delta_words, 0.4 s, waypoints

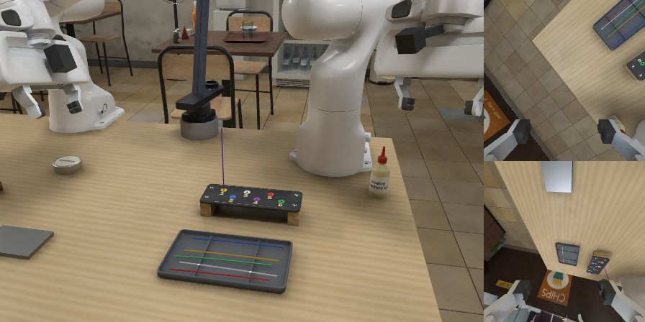R -290 212 654, 36 88 -31, 24 24 94, 80. L 266 186 577, -14 93 -33, -63 18 76, 80. Camera 431, 0 42 91, 100 1 0

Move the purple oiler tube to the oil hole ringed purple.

R right 67 down 1 away 29 tipnear 19 ccw 42 tipleft 13 close 58
